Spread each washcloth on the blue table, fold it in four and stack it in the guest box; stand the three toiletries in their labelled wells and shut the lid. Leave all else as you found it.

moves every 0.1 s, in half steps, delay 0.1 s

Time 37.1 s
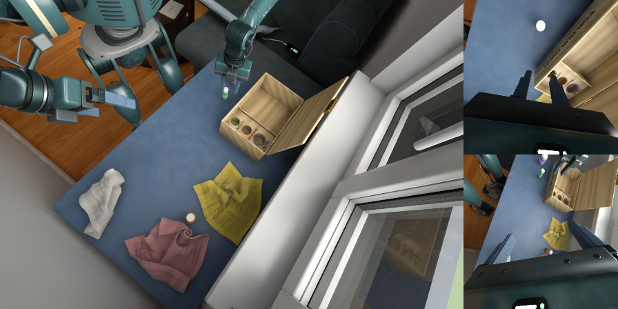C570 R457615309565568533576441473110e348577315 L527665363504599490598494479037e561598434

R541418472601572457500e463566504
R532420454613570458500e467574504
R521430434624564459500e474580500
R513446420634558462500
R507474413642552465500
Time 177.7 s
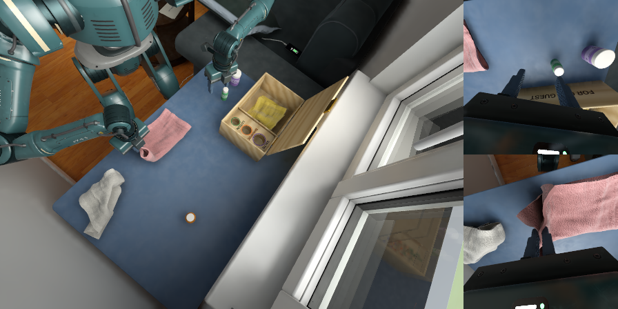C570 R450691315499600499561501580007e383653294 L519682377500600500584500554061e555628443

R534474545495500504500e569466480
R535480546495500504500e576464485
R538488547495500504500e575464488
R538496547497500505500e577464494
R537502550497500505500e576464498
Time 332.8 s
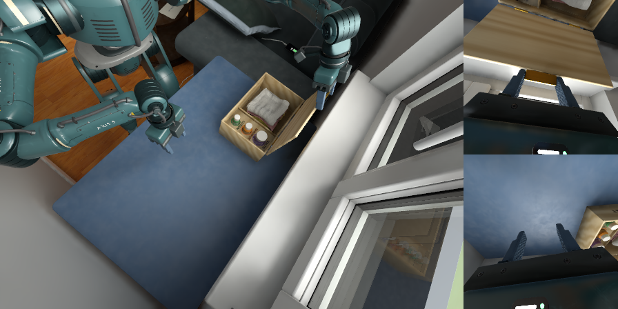C570 R484665309518598491546500589061e406622286 L594628336534590474560501580060e553604418

hold
L500500500
L498500501
L491500508
L480498513
L471498521503502500500
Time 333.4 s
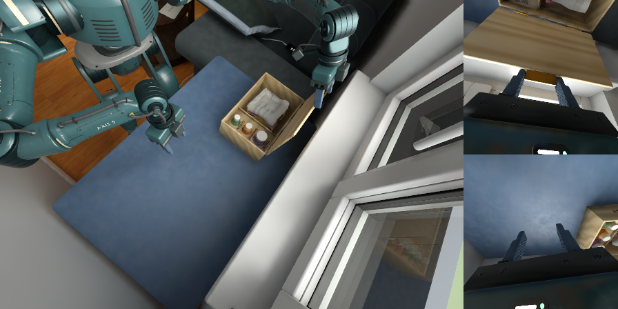C570 R484665309518598491546500589061e406622286 L592627337534590474560501580060e554604420

L464500526
L460502530
L457504532e504496537
L454508532504500502500e503500536
L452510533e503504536
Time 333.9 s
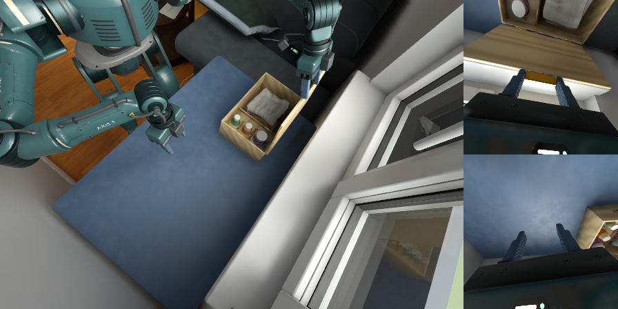C570 R484665309518598491546500589061e406622286 L581628345533591474560501580060e555605430

L452514533
L452518533501502502500
L452520533
L454524532504502502500
L457526530
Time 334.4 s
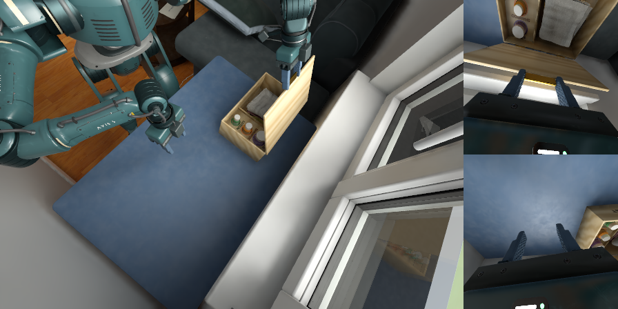C570 R484665309518598491546500589061e406622286 L569633355532591475560501580060e556608440

L459528528
L459532528
L460536527
L463538524501500502500
L465540523
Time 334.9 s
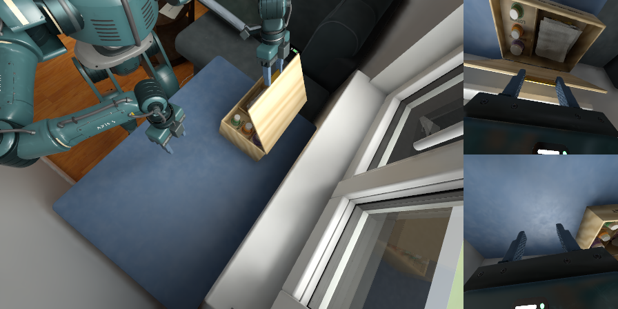C570 R484665309518598490546500589061e406622286 L558642363532592476560500580060e555611448

L468544521
L468546521
L471548518501502502500
L474550516e496508514
L476550514503500500500
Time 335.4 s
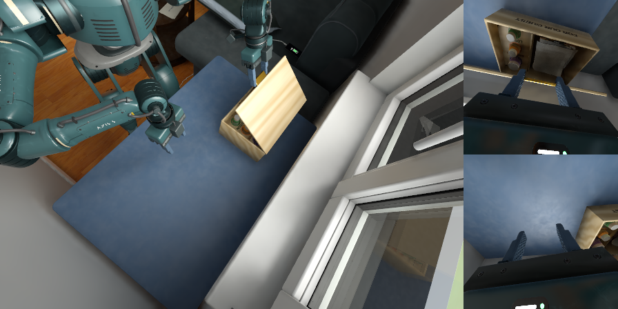C570 R484665309518598490546500589061e406622286 L550655369531592476560501580060e554615454

L479550512503500500500
L482550509
L485546507
L488546504
L490544503
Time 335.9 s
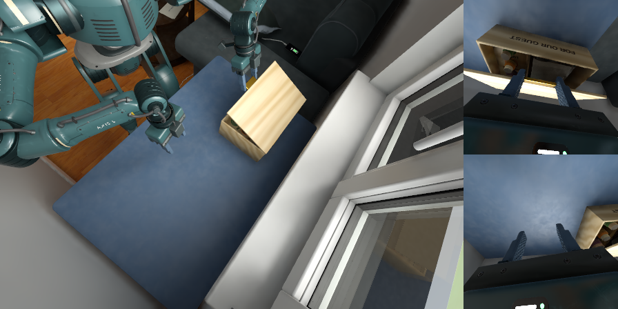C570 R484665309518598490546500589061e406622286 L545667373531592476560500580060e553619457

L491540502501502502500
L493538501
L496532498
L497526497
L497520497
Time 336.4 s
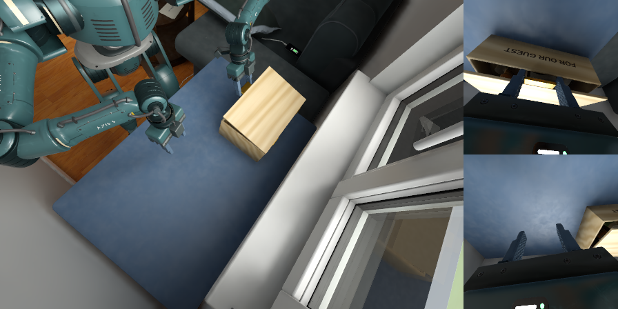C570 R484665309518598490546500589061e406622286 L544677374530593477560500580060e553622457

L499516496
hold
hold
hold
L501504494
L501510494
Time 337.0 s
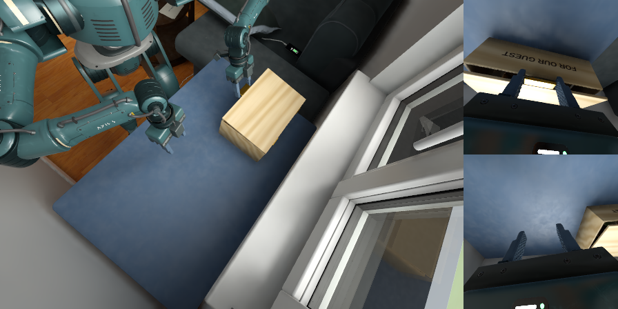C570 R484665309518598490546500589061e406622286 L543679374530593477560500580060e553623457

L501512494
L501514494
L501514494
L501514494
L501510494
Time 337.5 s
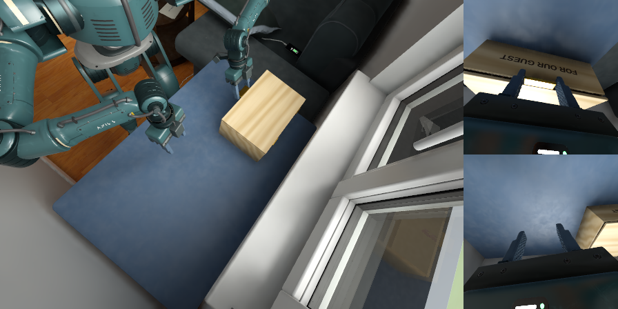C570 R484665309518598490546500589061e406622286 L543683374530593477560500580060e553624457

L501508494
hold
hold
L501504494500500500518
hold
hold
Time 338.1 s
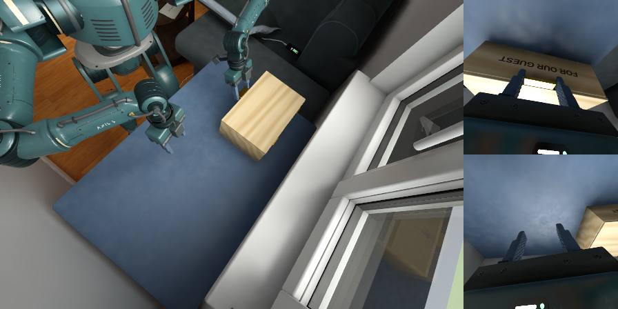C570 R484665309518598490546500589061e406622286 L543684374530593477560500580066e553625457

hold
hold
hold
L498494501501500502504
L492482506504500505500
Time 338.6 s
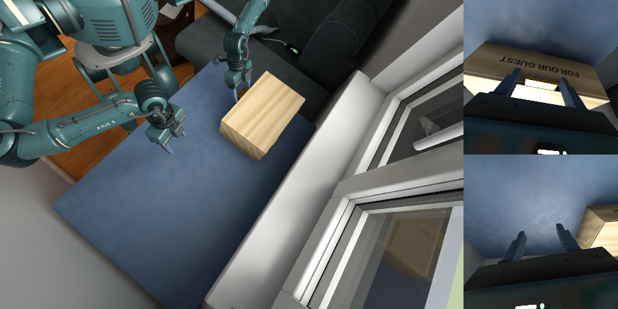C570 R484665309518598491546500589061e406622286 L543684374530593477560500580078e553624456

L486468514506500508507
L479456519508500509500e501474507
L475450523510500512500
L473446527511500514500
L472444533514500517503
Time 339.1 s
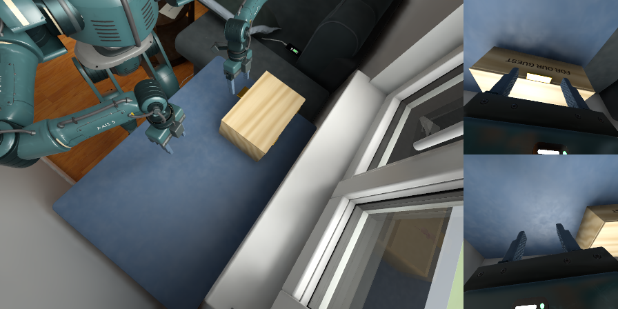C570 R484665309518598491546500589061e406622286 L537672379520597485560500580085e553619458

L470440537513500520500
L470444537513500520500
L475452533514500517500
L485468523510500512500
L495486509505500506500
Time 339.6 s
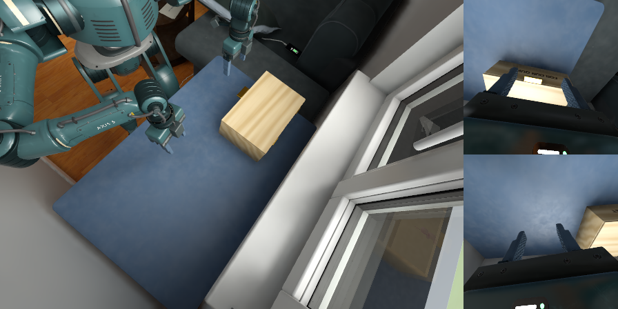C570 R484665309518598491546500589061e406622286 L531659388505600496561500579088e552615461

hold
hold
hold
hold
hold
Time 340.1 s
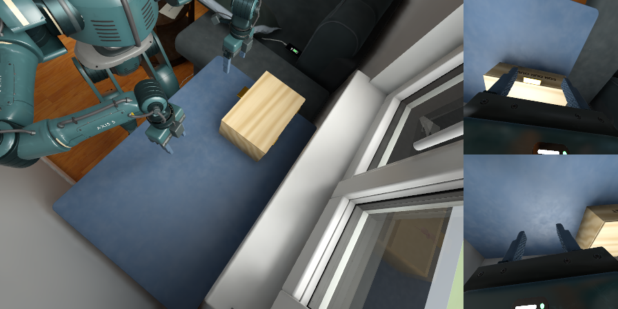C570 R484665309518598490546500589061e406622286 L531659388504600496561500580088e552615461

hold
hold
hold
hold
hold
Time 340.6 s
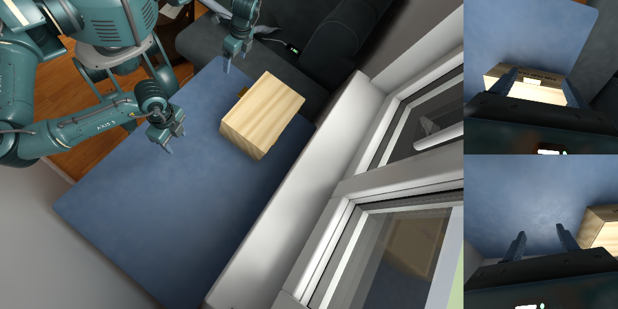C570 R484665309518598491546500589061e406622286 L531659388504600496561500580088e552615461

done
